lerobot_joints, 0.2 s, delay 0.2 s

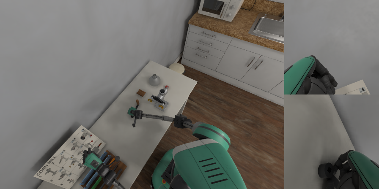R joints 46 13 -40 67 6 -64 14, 649 -139 -1, 10 -33 -94, 97 26 1, 5, tips 18 32 107, 18 60 108, 6 44 64, -10 41 57, -21 41 52. L joints 18 24 8 122 19 -41 19, 588 299 335, 85 -12 -52, -53 -15 -83, 0, tips 21 -44 80, 17 -48 124, 6 -44 75, -10 -40 66, -22 -39 59. Torso joints 299. Base. Camera 159 154 1257, 38 -35 -86, -78 -62 -9
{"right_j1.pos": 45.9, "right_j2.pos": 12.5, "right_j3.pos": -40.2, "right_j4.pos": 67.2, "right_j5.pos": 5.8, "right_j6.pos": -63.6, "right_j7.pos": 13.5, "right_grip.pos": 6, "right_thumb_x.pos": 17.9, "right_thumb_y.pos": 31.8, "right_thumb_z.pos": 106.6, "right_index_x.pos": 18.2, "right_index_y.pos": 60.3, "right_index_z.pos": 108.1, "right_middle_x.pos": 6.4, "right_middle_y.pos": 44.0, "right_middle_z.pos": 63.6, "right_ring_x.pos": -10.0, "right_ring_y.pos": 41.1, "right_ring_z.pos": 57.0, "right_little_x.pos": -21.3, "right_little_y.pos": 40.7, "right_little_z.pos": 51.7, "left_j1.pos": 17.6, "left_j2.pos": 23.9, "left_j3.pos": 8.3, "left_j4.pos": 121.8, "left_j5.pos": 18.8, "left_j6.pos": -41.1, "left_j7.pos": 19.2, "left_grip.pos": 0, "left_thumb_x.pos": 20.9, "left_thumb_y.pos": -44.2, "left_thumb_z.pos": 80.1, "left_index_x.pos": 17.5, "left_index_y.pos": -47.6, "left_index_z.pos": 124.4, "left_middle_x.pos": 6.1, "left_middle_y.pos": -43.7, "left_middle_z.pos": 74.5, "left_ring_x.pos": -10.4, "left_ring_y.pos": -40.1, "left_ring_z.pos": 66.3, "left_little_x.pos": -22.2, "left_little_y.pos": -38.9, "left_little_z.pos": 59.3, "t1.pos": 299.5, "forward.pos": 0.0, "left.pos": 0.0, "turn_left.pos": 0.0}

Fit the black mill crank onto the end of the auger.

{"right_j1.pos": 46.0, "right_j2.pos": 13.6, "right_j3.pos": -37.5, "right_j4.pos": 69.2, "right_j5.pos": 10.7, "right_j6.pos": -64.7, "right_j7.pos": 11.6, "right_grip.pos": 0, "right_thumb_x.pos": 19.5, "right_thumb_y.pos": 49.0, "right_thumb_z.pos": 96.5, "right_index_x.pos": 22.0, "right_index_y.pos": 41.4, "right_index_z.pos": 96.5, "right_middle_x.pos": 6.4, "right_middle_y.pos": 44.5, "right_middle_z.pos": 62.8, "right_ring_x.pos": -10.6, "right_ring_y.pos": 41.5, "right_ring_z.pos": 56.6, "right_little_x.pos": -21.4, "right_little_y.pos": 41.9, "right_little_z.pos": 50.5, "left_j1.pos": 17.6, "left_j2.pos": 23.8, "left_j3.pos": 8.3, "left_j4.pos": 121.9, "left_j5.pos": 18.7, "left_j6.pos": -41.0, "left_j7.pos": 19.3, "left_grip.pos": 0, "left_thumb_x.pos": 21.3, "left_thumb_y.pos": -43.9, "left_thumb_z.pos": 80.0, "left_index_x.pos": 17.3, "left_index_y.pos": -46.9, "left_index_z.pos": 124.6, "left_middle_x.pos": 6.1, "left_middle_y.pos": -43.5, "left_middle_z.pos": 75.2, "left_ring_x.pos": -10.4, "left_ring_y.pos": -39.7, "left_ring_z.pos": 66.5, "left_little_x.pos": -22.2, "left_little_y.pos": -38.5, "left_little_z.pos": 59.7, "t1.pos": 299.4, "forward.pos": 0.0, "left.pos": 0.0, "turn_left.pos": 0.0}
